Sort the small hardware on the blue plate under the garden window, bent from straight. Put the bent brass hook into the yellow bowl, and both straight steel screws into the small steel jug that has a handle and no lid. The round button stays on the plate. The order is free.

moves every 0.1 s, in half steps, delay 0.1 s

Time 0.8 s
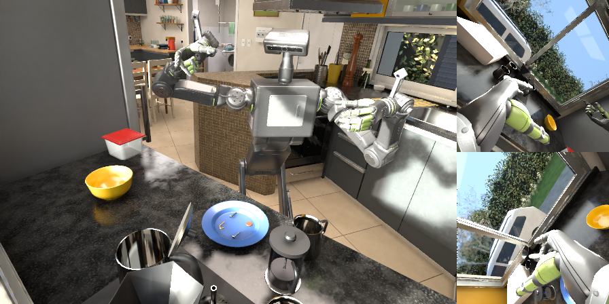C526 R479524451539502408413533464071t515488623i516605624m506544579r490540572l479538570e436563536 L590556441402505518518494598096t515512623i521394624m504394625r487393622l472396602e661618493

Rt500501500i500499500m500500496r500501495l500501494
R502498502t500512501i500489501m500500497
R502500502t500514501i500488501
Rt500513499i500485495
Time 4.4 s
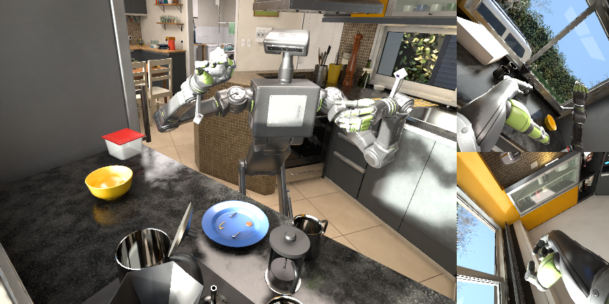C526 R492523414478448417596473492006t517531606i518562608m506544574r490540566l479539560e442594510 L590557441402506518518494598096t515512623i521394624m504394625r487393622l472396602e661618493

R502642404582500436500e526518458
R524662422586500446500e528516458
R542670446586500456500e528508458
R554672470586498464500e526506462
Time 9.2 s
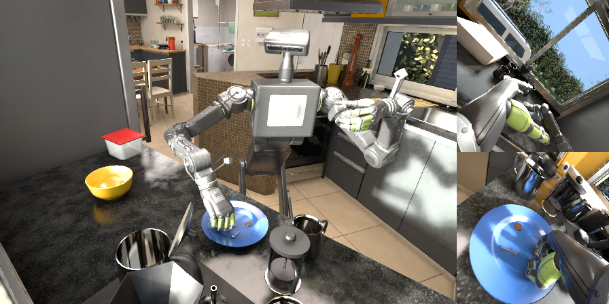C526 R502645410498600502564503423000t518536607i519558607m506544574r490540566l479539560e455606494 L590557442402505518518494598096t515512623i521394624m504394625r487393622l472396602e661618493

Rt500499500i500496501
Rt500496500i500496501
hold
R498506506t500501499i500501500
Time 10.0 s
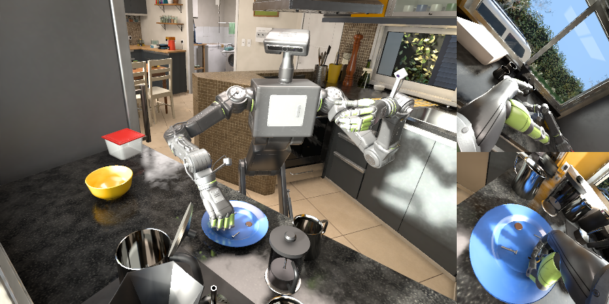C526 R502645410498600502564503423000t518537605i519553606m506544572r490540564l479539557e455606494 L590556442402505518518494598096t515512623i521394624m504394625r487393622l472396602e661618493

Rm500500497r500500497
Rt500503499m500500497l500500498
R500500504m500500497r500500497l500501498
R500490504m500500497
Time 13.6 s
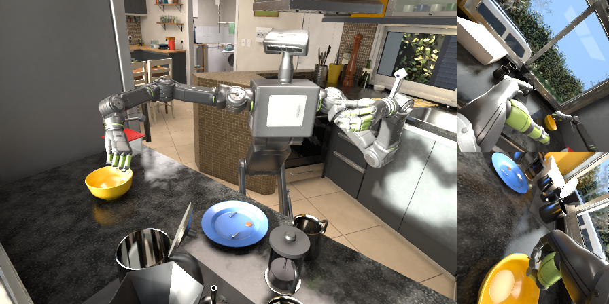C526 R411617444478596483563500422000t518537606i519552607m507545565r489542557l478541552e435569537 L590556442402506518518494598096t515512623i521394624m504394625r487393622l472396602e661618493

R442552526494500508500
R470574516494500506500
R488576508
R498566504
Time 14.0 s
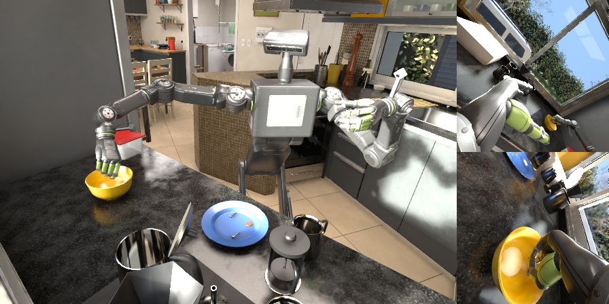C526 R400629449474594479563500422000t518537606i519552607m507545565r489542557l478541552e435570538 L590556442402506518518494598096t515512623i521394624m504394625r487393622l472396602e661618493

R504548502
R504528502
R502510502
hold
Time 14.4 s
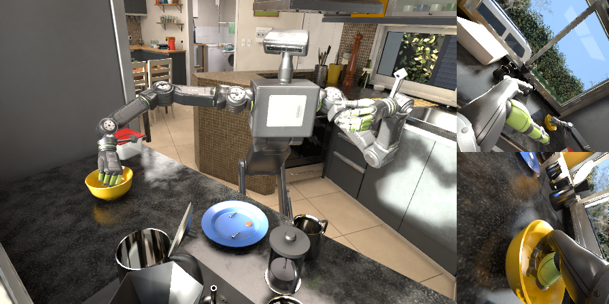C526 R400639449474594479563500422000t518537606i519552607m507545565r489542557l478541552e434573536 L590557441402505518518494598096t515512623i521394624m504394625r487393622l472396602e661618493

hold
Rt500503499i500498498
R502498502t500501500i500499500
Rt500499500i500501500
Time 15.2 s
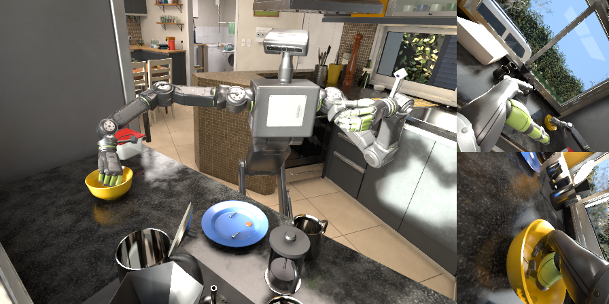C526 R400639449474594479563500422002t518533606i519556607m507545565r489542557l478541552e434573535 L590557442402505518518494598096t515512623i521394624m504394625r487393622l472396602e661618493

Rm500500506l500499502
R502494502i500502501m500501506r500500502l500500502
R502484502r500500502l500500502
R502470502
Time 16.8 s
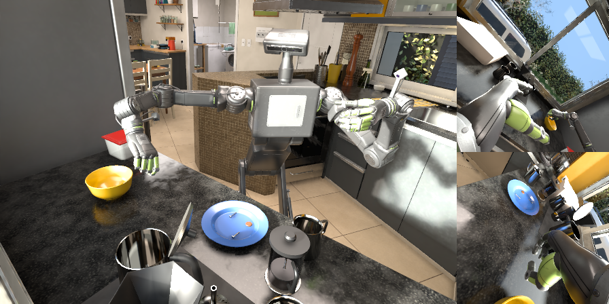C526 R440616438485598488577504437006t518532606i518562608m507544574r490540566l478539560e435575531 L590557442402505518518494598096t515512623i521394624m504394625r487393622l472396602e661618493

R606496476508488494500
R606496476508488496500
R606496474506490496500
R604498474506490496500
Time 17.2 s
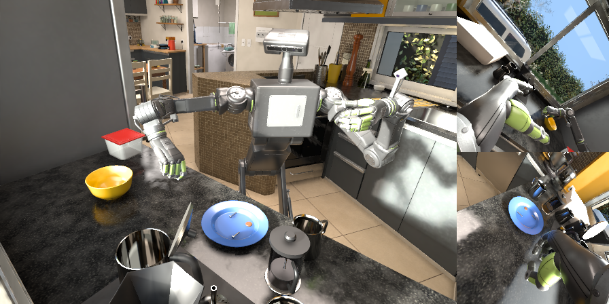C526 R462616433489599493583505444006t518532606i518562608m507544574r490540566l478539560e437584520 L590557441402506518518494598096t515512623i521394624m504394625r487393622l472396602e661618493

R602500476506488496500
R602504478506488494500
R598510478506490494500
R594518478506492496500
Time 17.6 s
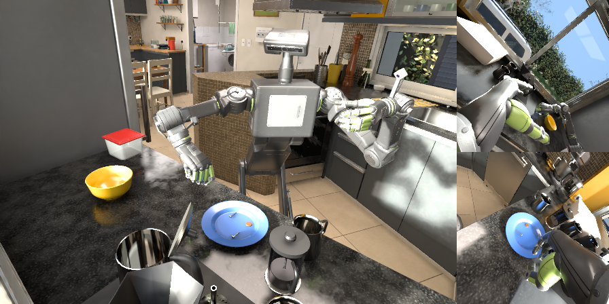C526 R485617427494600497587504452006t518532606i518562608m507544574r490540566l478539560e443592506 L590557441402505518518494598096t515512623i521394624m504394625r487393622l472396602e661618493

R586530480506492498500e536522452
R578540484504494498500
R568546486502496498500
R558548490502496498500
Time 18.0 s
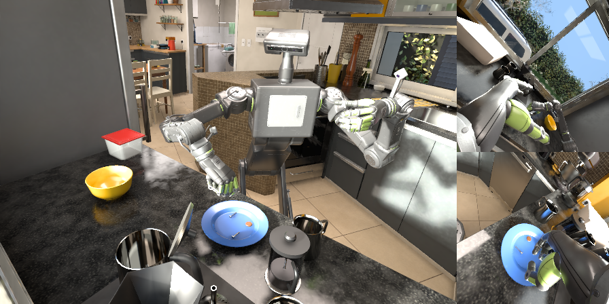C526 R503624422496600501590504456006t518532606i518562608m507544574r490540566l478539560e451598495 L590557441402505518518494598096t515512623i521394624m504394625r487393622l472396602e661618493

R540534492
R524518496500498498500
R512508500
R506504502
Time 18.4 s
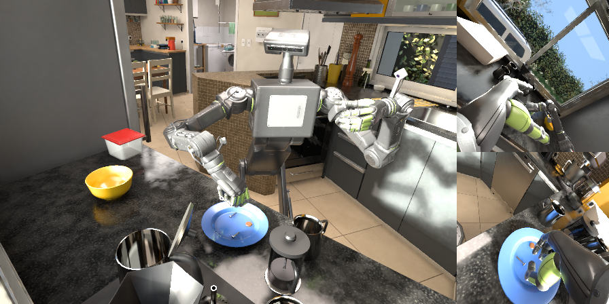C526 R510631420497600502591504458006t518532606i518562608m507544574r490540566l478539560e456602491 L590557441402505518518494598096t515512623i521394624m504394625r487393622l472396602e661618493

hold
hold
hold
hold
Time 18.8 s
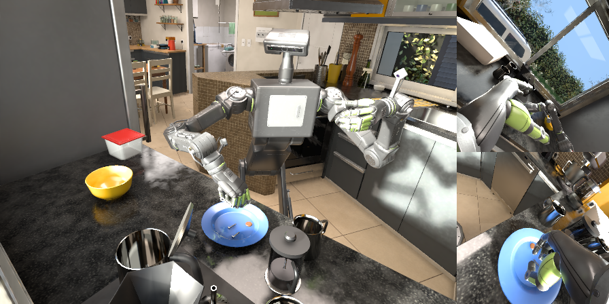C526 R511632420497600502591504458006t518532606i518562608m507544574r490540566l478539560e456602491 L590556442402505518518494598096t515512623i521394624m504394625r487393622l472396602e661618493

hold
R500496492498504500500
R500496478498508498500
R498498460498514498500
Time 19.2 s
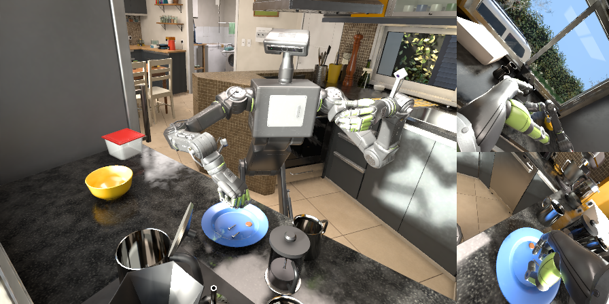C526 R511632419497600501590503456006t518532606i518562608m507544574r490540566l478539560e456602491 L590556442402505518518494598096t515512623i521394624m504394625r487393622l472396602e661618493

R496498450498520496500
R496498458498516496500
R496496474498510498500
R500496488498506500500
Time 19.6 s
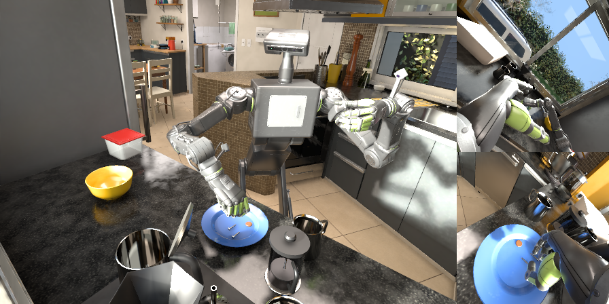C526 R510632409500600501584500446006t518532606i518562608m507544574r490540566l478539560e460603487 L590557441402505518518494598096t515512623i521394624m504394625r487393622l472396602e661618493

R500496496
hold
hold
R502498502
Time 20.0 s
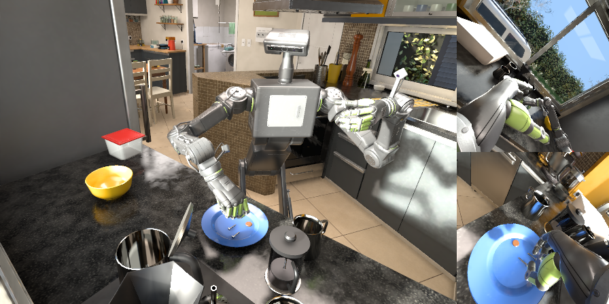C526 R509632408500600500583500445006t518532606i518562608m507544574r490540566l478539560e461603486 L590556442402505518518494598096t515512623i521394624m504394625r487393622l472396602e661618493

hold
R502500502
R502506502
R500516500500496500500
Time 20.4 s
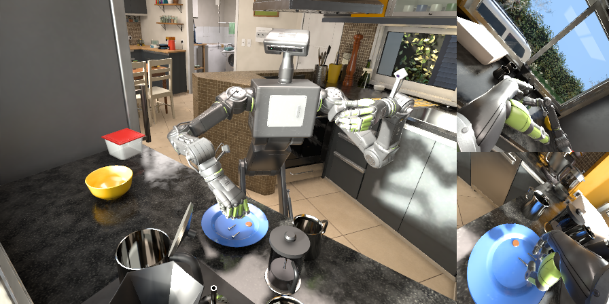C526 R509632408500600500583500445006t518532606i518562608m507544574r490540566l478539560e461603486 L590557442402505518518494598096t515512623i521394624m504394625r487393622l472396602e661618493

R498534498500494500500
R500546498500492500500
R500544498
R500534500
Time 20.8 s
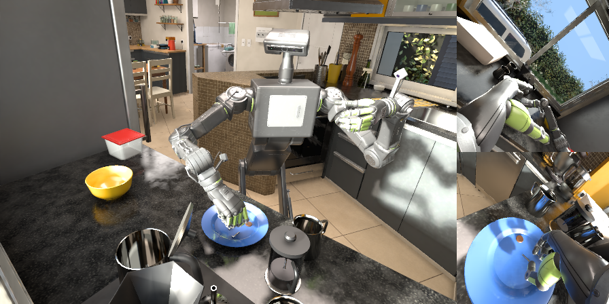C526 R509641407500600500586500449006t518532606i518562608m507544574r490540566l478539560e462605486 L590557441402505518518494598096t515512623i521394624m504394625r487393622l472396602e661618493

R500522502
R502514504
hold
Ri499500500
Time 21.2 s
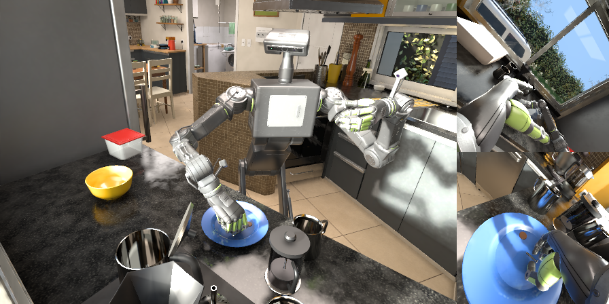C526 R509645407500600500586500449006t518532606i518562607m507544574r490540566l478539560e463608486 L590556442402505518518494598096t515512623i521394624m504394625r487393622l472396602e661618493

hold
hold
R498504502
Ri499501501
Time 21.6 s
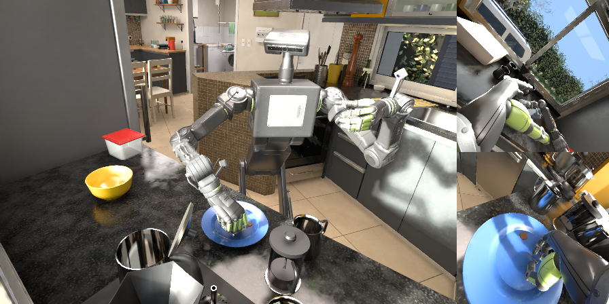C526 R509645407501600500586499449006t518532606i518562607m507544574r490540566l478539560e463608487 L590557442402505518518494598096t515512623i521394624m504394625r487393622l472396602e661618493

R498504502t500502500i500499501
Rt500505500i500496501
hold
Ri501495500
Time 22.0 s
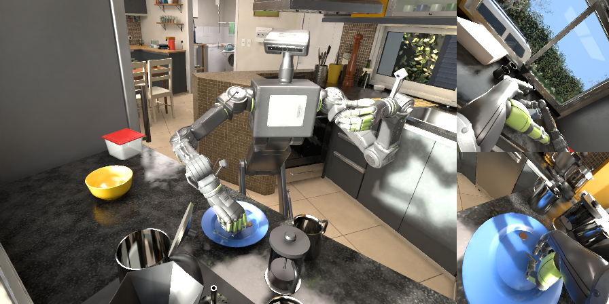C526 R510645407501600499586499449003t518534606i518560608m507544574r490540566l478539560e463608487 L590556442402505518518494598096t515512623i521394624m504394625r487393622l472396602e661618493

Ri501495500
Rt500501500i501495500
Rt500496500i500495500
Ri500496500
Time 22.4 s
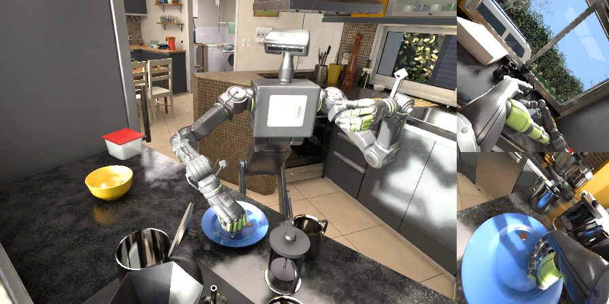C526 R509645407501600500586499449000t518537606i519555607m507544574r490540566l478539560e463608487 L590557442402505518518494598096t515512623i521394624m504394625r487393622l472396602e661618493

Rt500500499i499500500
Rt500505498i500499499m500500498r500501498l501500498
Rm500500497r500500497
Rl501500497
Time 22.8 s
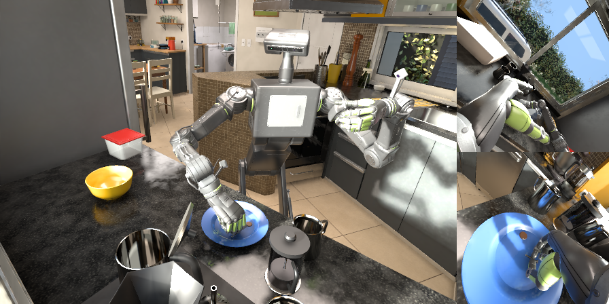C526 R509645407500600500586500449000t518537605i519553606m507544573r490540565l479539559e463608486 L590557442402505518518494598096t515512623i521394624m504394625r487393622l472396602e661618493

Ri500498500m500500497r500500497
Rm500500497r500500497l500500498
Rm500500497r500500497l500500498
Rm500500497r500500497l500500498
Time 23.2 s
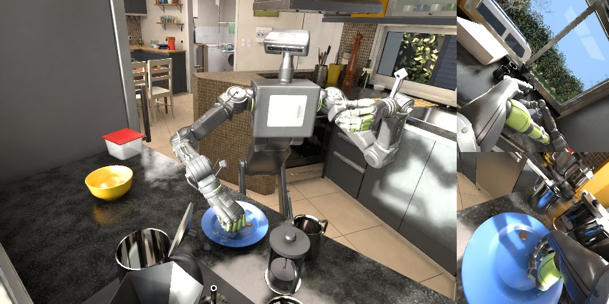C526 R509645407500600500586500449000t517537605i519553606m507544569r490540562l479539556e463608487 L590556442402505518518494598096t515512623i521394624m504394625r487393622l472396602e661618493

R498496504m500500497l501501498
R498490504m500500497r500501498
R500482502t500503500i500497499l500501498
R502474502r500501499
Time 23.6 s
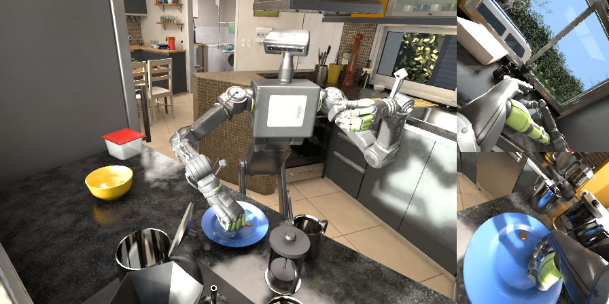C526 R509644407500600500586500449000t517537605i519553607m507544565r490540559l479540553e462608487 L590557441402505518518494598096t515512623i521394624m504394625r487393622l472396602e661618493

R502468502i501497498r500501499l500501499
R502464502t501503499i501496498r500501499
R500458502r500501499
R500456502
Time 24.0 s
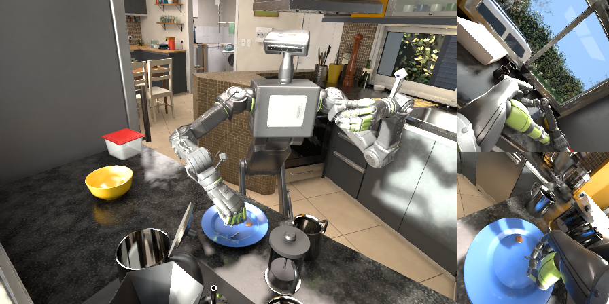C526 R509638407500600500586500449000t517537606i519552607m507544565r490541558l479541552e462605486 L590556442402505518518494598096t515512623i521394624m504394625r487393622l472396602e661618493

R500468502
R502486502
hold
hold
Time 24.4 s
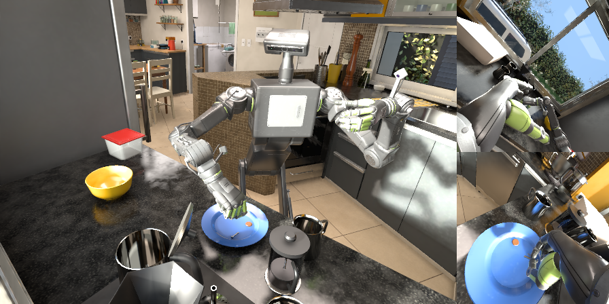C526 R509633407500600500586500449000t518537606i519552607m507544565r490542557l479541552e462603485 L590557442402505518518494598096t515512623i521394624m504394625r487393622l472396602e661618493

R508488500e502490494
R516474498498498500500
R530456494496498500500
R548442488494498498500
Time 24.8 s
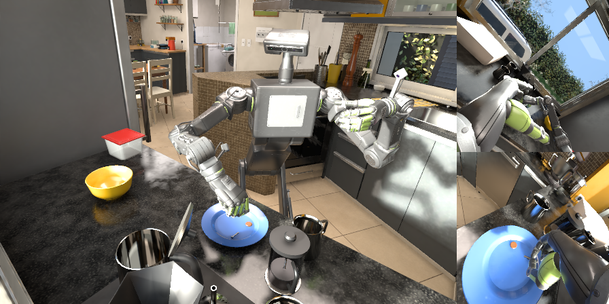C526 R511629406500600499586500449000t518537606i519552607m507544565r490542557l479541552e463601484 L590557441402505518518494598096t515512623i521394624m504394625r487393622l472396602e661618493

R566434482490496498500
R578436478488496498500
R590448476484494496500
R596462474480492494500
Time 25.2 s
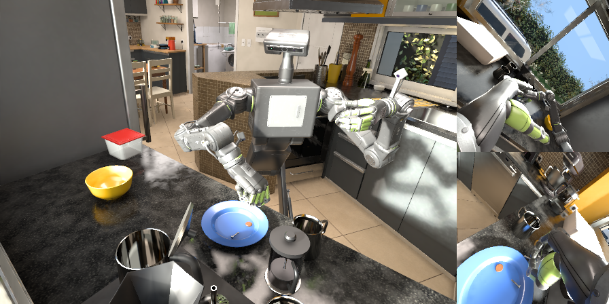C526 R526616401502600492588494452000t518537606i519552607m507544565r490542557l479541552e470598477 L590556441402505518518494598096t515512623i521394624m504394625r487393622l472396602e661618493

R598478474478492494500
R596492474478492494500
R592500476478492494500
R584510478480492496500
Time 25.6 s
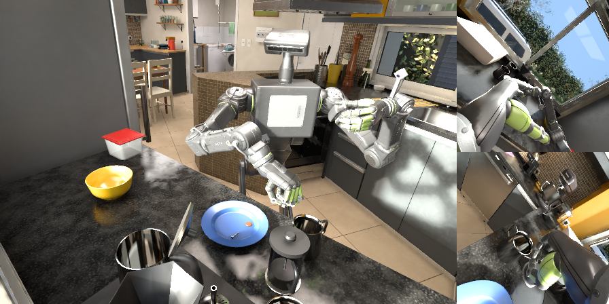C526 R548612394507597477590484459000t518537606i519552607m507544565r490542557l479541552e481598470 L590557442402505518518494598096t515512623i521394624m504394625r487393622l472396602e661618493

R568524484482492496500e536514490
R552534488486494496500
R530532494492498496500
R514524498496500498500
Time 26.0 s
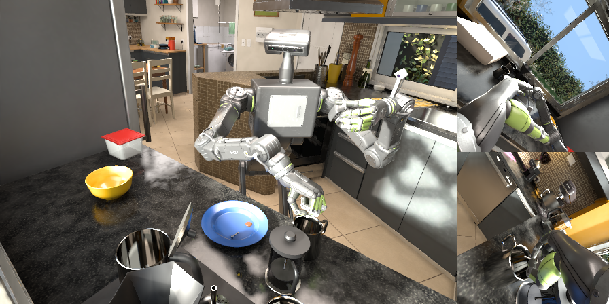C526 R562618389511594467591478466000t518537606i519552607m507544565r490542557l479541552e489601468 L590557442402505518518494598096t515512623i521394624m504394625r487393622l472396602e661618493

R504512500
hold
hold
R500498504
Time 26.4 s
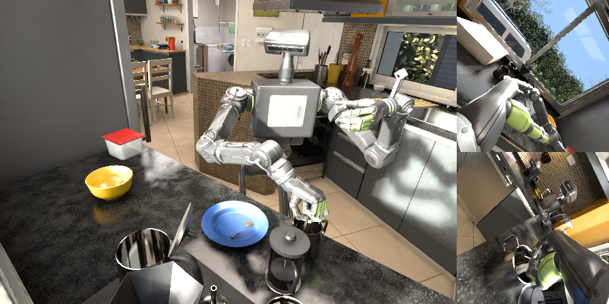C526 R563621389511593466591477466000t518537606i519552607m507544565r490542557l479541552e490603468 L590557442402505518518494598096t515512623i521394624m504394625r487393622l472396602e661618493

Ri500497498
Rt500501500i500499500
Rt500499500i500501500
Rt500496500i500503500
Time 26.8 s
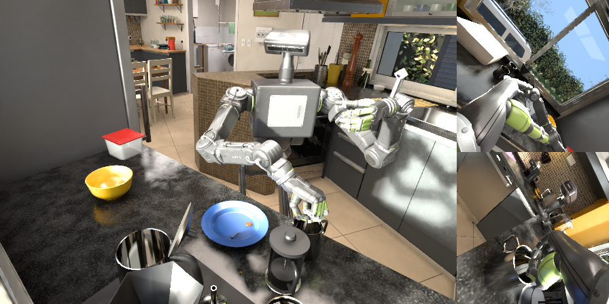C526 R563621389511593466591477466000t518537606i519552608m507544565r490542557l479541552e490603468 L590557442402505518518494598096t515512623i521394624m504394625r487393622l472396602e661618493

Rt500494500i500506500
Ri499509500m500499504r500500503l500500502
Rm499500506r500499504l500500503
Ri499504500m499500506l500500504
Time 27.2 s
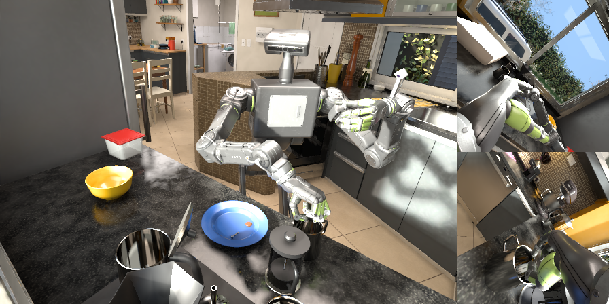C526 R563621389511593466591477466005t518532606i519560608m507543567r490542559l478541553e490603468 L590557442402505518518494598096t515512623i521394624m504394625r487393622l472396602e661618493

R498496502m500500505l501498505
R496486502500498500500m500500504r500500502
R488474504502498500500
R470460506506496502500r500500502
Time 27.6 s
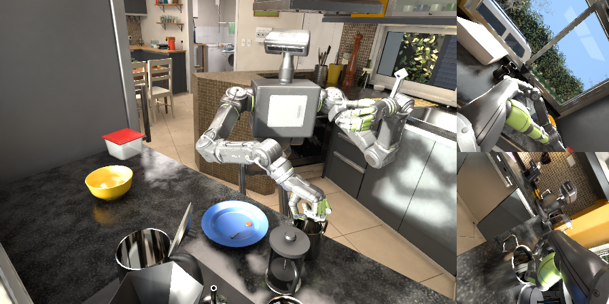C526 R562619389511593466591477467006t518531606i518562608m506543573r490541562l479540558e490603468 L590557442402505518518494598096t515512623i521394624m504394625r487393622l472396602e661618493

R450450508512492504500r500500502l500500501
R426454510518490506500
R408470514522488508500r500500502
R400486514524488510500
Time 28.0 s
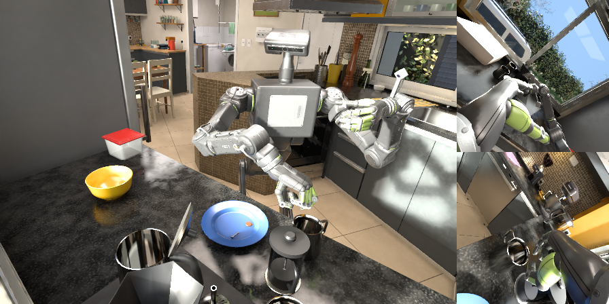C526 R549611391510597477594483470006t518531606i518562608m506543574r490541565l479539559e487596467 L590556442402505518518494598096t515512623i521394624m504394625r487393622l472396602e661618493

R400502514522488508500
R406518514520490506500
R412532514518490506500
R428548512512492506500
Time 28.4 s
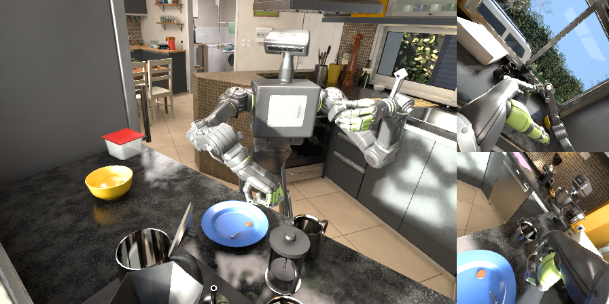C526 R528613395506600493597492477006t518531606i518562608m506543574r490541566l479539560e482591468 L590557442402505518518494598096t515512623i521394624m504394625r487393622l472396602e661618493

R442562510508496504500
R454568510
R464562510502498502500
R476542508
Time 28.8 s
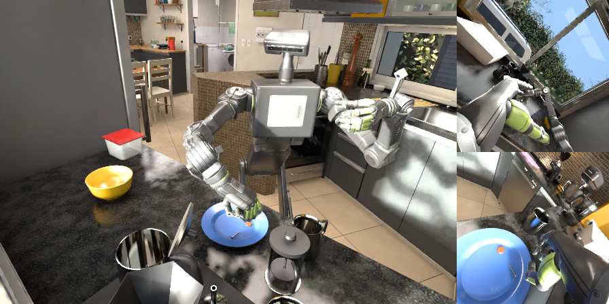C526 R516627397504600498598496479006t518531606i518562608m506543574r490541566l479539560e479595471 L590557441402505518518494598096t515512623i521394624m504394625r487393622l472396602e661618493

R488524504
R494510502
R498504504
R500500504502500500500
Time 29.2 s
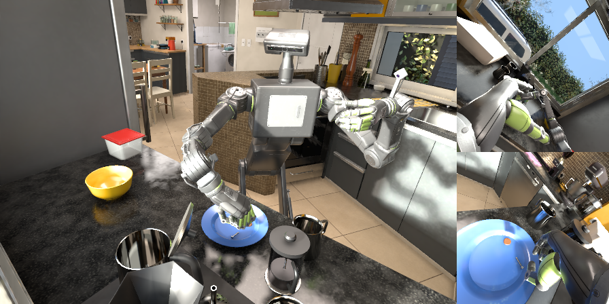C526 R513632397504600499598496480006t518531606i518562608m506543574r490541566l479539560e478598472 L590557442402505518518494598096t515512623i521394624m504394625r487393622l472396602e661618493

hold
hold
R500500504498504500500
R500506504498506500500
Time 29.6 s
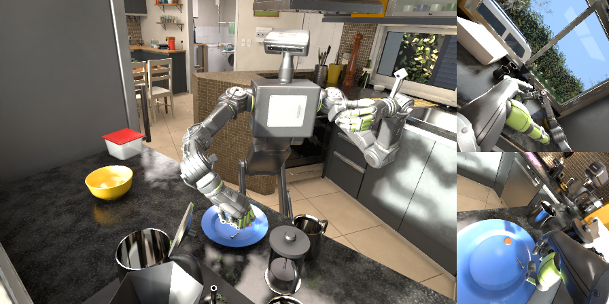C526 R513632397504600499598496480006t518531606i518562608m506543574r490541566l479539560e478598472 L590557441402505518518494598096t515512623i521394624m504394625r487393622l472396602e661618493

R498516506500512500500e484508512
R496524508500518500500
R494532510500520500500
R496536508500518500500
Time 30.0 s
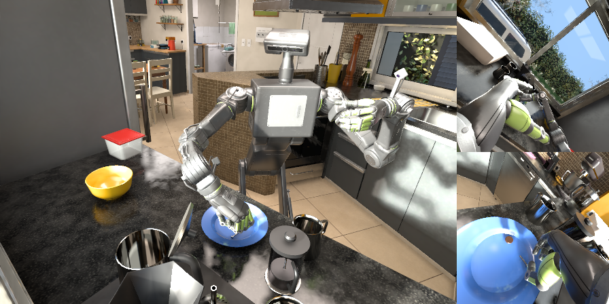C526 R512637398503600499595496469006t518531606i518562608m506543574r490541566l479539560e474600475 L590557442402505518518494598096t515512623i521394624m504394625r487393622l472396602e661618493

R498534506500512500500
R500530502
R502522502
R502514502
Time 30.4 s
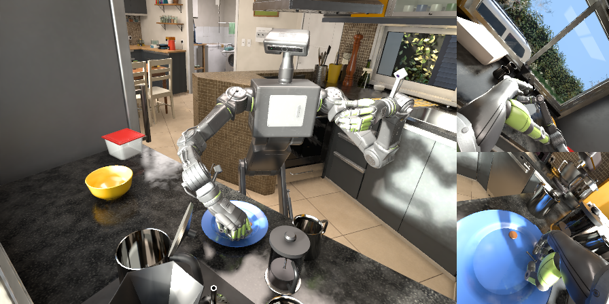C526 R511645399503600499593496463006t518531606i518562608m506543574r490541566l479539560e472605478 L590557442402505518518494598096t515512623i521394624m504394625r487393622l472396602e661618493

hold
hold
Ri499501501
hold
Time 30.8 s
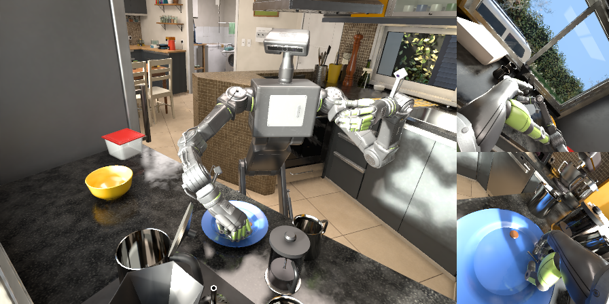C526 R511645399504600498593496463006t518532606i518562607m506543574r490541566l479539560e472606478 L590556442402505518518494598096t515512623i521394624m504394625r487393622l472396602e661618493

Rt500505500i500496501
hold
R500506502i501495500
Ri501495500
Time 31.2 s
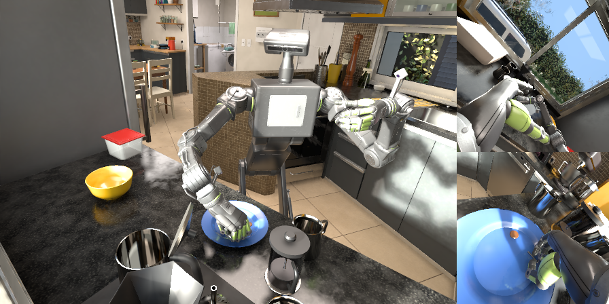C526 R511645399504600498593496463000t518536606i518558608m506543574r490541566l479539560e472606478 L590557442402505518518494598096t515512623i521394624m504394625r487393622l472396602e661618493

hold
Rt500501501i500496501
Rt500496501i500496501
Rt500499500i500499500
